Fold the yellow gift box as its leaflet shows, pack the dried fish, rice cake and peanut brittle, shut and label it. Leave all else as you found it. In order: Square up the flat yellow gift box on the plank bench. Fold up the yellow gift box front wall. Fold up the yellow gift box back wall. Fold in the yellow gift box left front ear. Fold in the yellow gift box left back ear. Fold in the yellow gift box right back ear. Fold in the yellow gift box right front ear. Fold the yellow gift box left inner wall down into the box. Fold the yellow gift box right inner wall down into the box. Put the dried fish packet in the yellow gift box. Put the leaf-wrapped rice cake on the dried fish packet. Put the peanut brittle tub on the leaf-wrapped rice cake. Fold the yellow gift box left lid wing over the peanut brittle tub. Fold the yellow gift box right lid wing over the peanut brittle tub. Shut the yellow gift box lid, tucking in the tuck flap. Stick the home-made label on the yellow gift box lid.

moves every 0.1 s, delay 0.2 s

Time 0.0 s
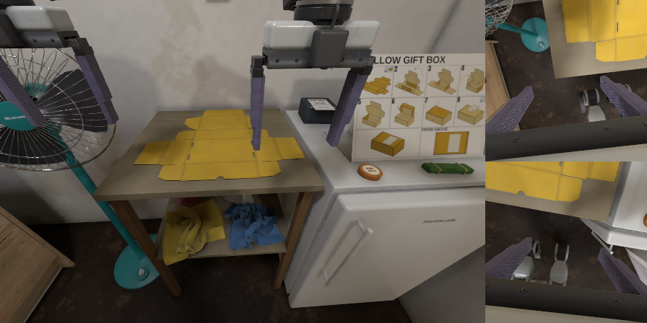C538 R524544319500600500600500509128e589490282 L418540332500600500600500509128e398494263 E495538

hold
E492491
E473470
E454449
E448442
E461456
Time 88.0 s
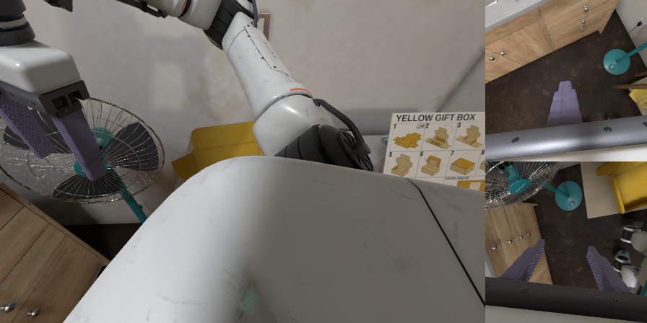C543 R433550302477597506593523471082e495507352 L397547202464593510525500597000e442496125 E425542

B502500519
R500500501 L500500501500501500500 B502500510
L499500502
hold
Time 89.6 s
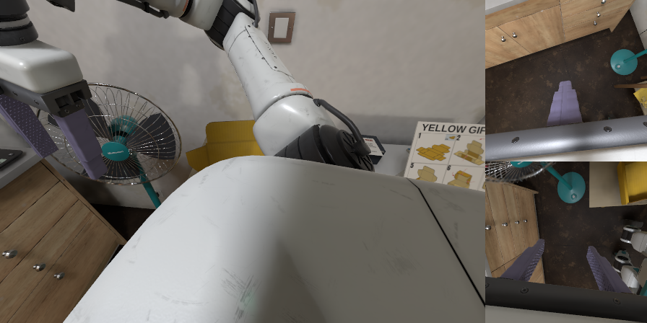C543 R433550302477597506593523471082e494507353 L397547203464593510526500596000e440496126 E425542

B442499519
B438499521
B434499522
B432499523
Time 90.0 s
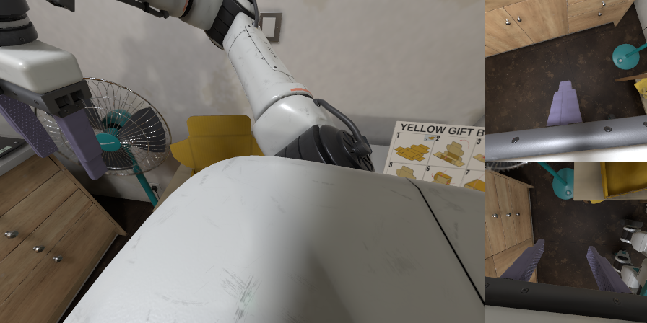C543 R433550302477597506593523471082e493507353 L397547203464593510526500596000e438496127 E425542

B430498523
B429498524
R500500500 L500500500 B429498524
B431499524
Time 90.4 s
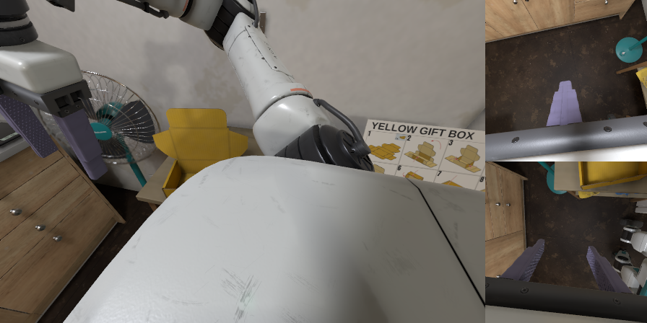C543 R433550302477597506593523471082e493507353 L397547203464593510526500596000e438496127 E425542

B433499523
B435499522
B439498520
B444499519
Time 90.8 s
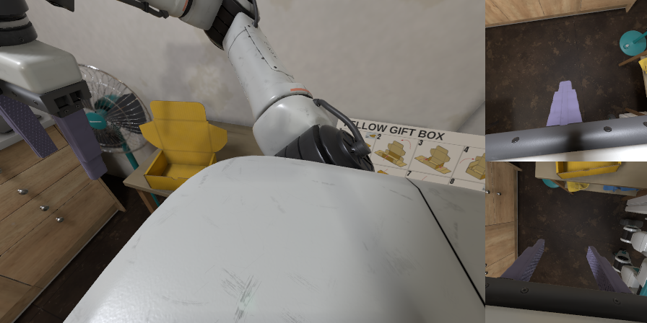C543 R433550302477597506593524471082e493507353 L397547203464593510526500596000e438496127 E425542

B449499517
B454499515
B461499513
L500500501 B468500511
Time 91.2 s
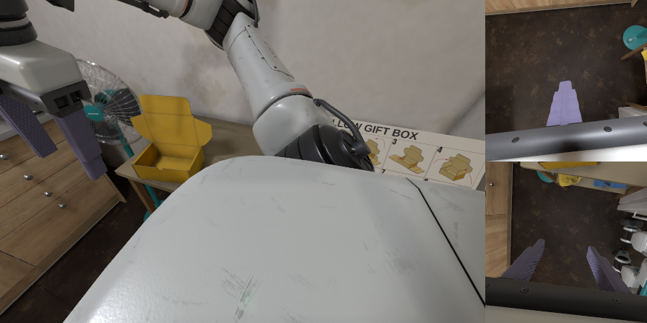C543 R433549302477597506593524471082e494507353 L397547203464593510526500596000e439496126 E425542

B476500509
B483500506
B491500503
B496500496
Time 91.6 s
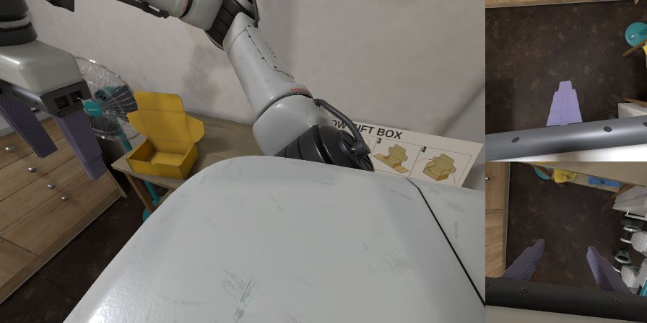C543 R433549302477597506593524471082e495507352 L397547203464593510526500596000e441496125 E425542

B495500481
R500500501 L499500501 B490501463
L502499502 B485501450
R503499501 B482501445
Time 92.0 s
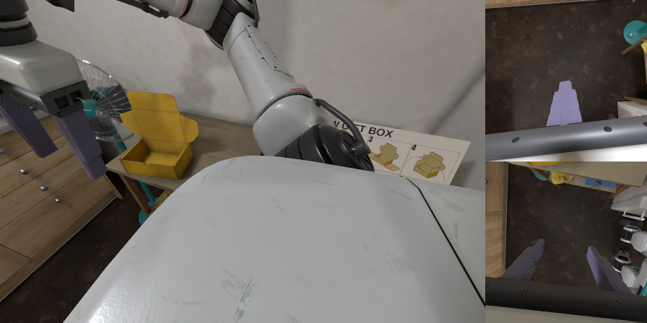C543 R433550302477597506593523471082e494507352 L397547203464593510526500596000e444496124 E426542

R501500501 B484500450
B488500463
B494500482
R498501499
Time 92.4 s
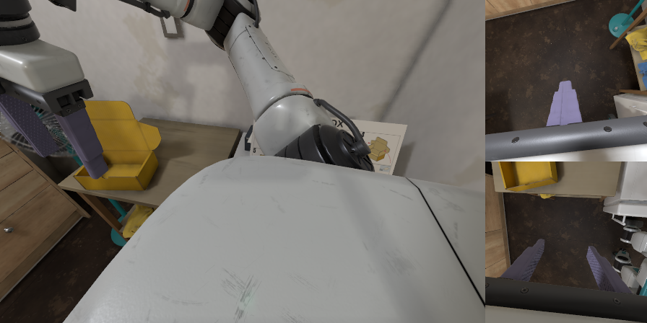C543 R433549302477597506593524471082e493507352 L397547203464593510526500596000e442496124 E425542

R498500498 L499501498
L499500499
hold
hold
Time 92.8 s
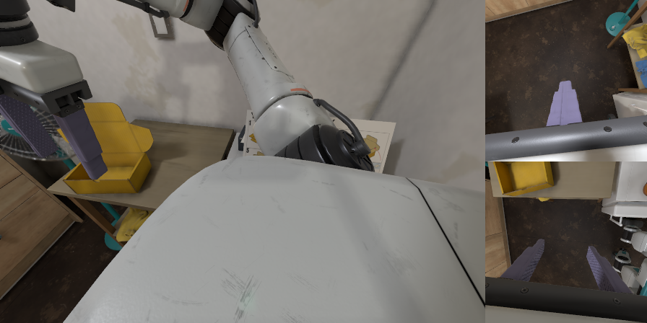C543 R433550302477597506593523471082e496507352 L397547203464593510526500596000e442496125 E425542

hold
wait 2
R499500502499501500500
R497500505497502501500
R495501510494504501500e506513508
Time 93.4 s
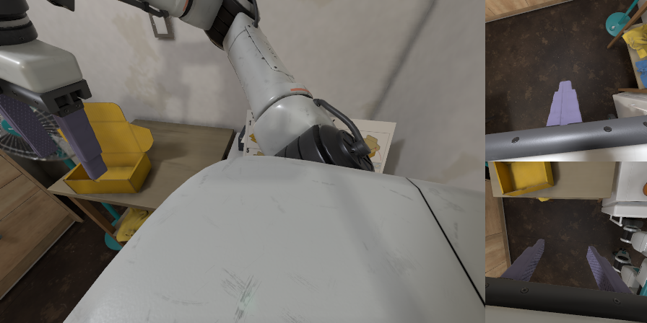C543 R433549302477597506593524471082e496507352 L397547203464593510526500596000e442496125 E425542

R494501516491506501500e508521511
R493503524489508502500e512526513
R493504532489511502500e519528515
R496506540488514502500e523529514
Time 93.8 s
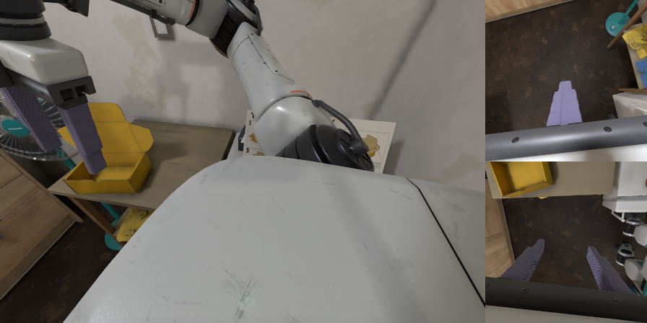C543 R431550306476597499591522464082e498512355 L397547203464593510526500596000e442496125 E425542

R499509549488517503500e528532513
R504511560489519503500e534531511
R513513569490521502500e540526508
R522514575492523501500e543521505
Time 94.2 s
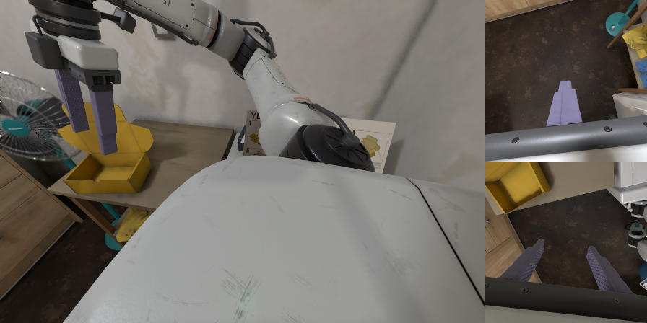C543 R429552323471595487580516443082e508525361 L397547203464593510526500596000e442496125 E425542

R532514579495525500500e546516502
R542513581498526499500e548508497
R552508579501525499500
R559502574504524498500e544496490
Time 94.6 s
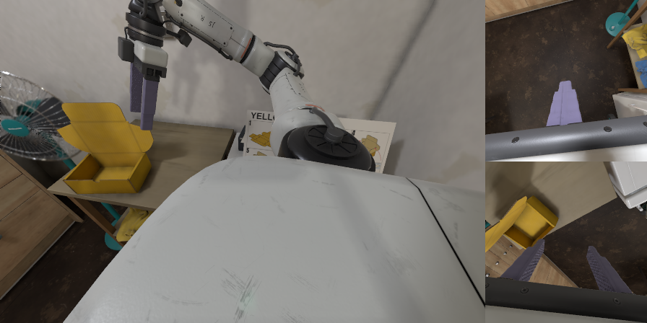C543 R438558355464592485556509418082e526535363 L397547203464593510526500596000e442496125 E425542

R563496567505523497500e541489488 Le501498500
R563489559507521496500e536481486
R562482552509519495500e530478486
R555478541509516496500e524480487
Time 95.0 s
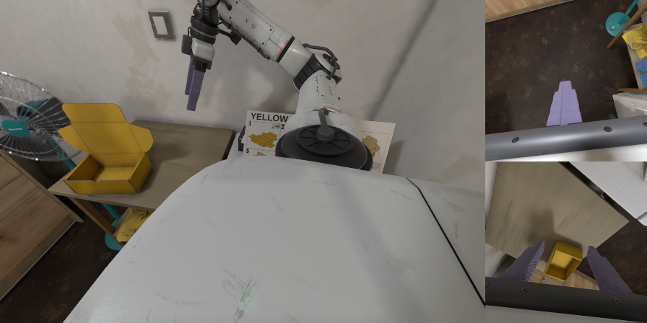C543 R462560388464593501523510403082e546534359 L397547203464593510526500596000e442496125 E425542

R546478531508513496500e517481489
R538479524507511496500e514482489
R528483517505508497500e510486491
R518487511504505498500e506490494
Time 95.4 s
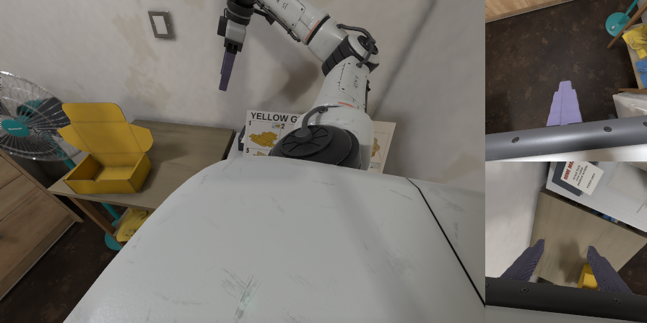C543 R486551407472594521500521402082e557525353 L397547203464593510526500596000e442496125 E425542

R509494505e503495497
Re501498499
R500500500
hold
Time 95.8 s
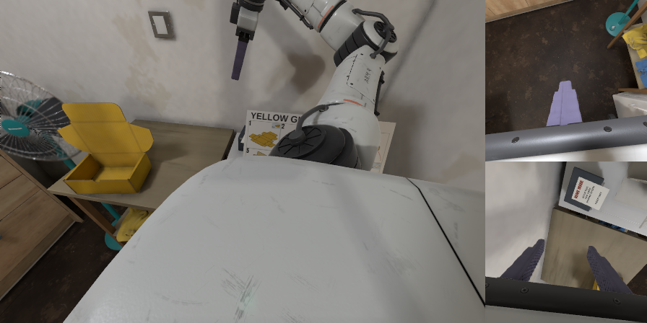C543 R495545412477593528492527404082e560520351 L397547203464593510526500596000e442496125 E425542

hold
R517516500498501496500
R535532501495501492500
R545539502494501491500
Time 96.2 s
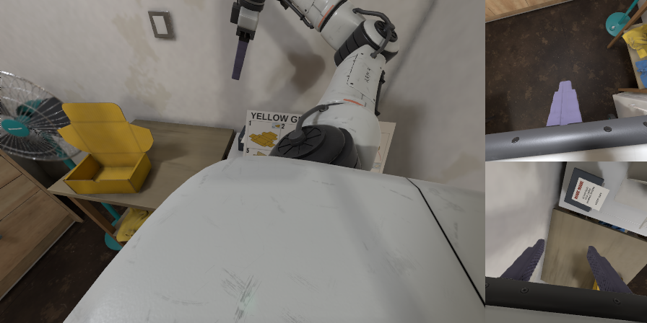C543 R496546412478593528493527404082e560520351 L397547203464593510526500596000e442496125 E425542

R547540502494502490500
R548541501494502489500
R548542501494502489500
R549542501493502489500
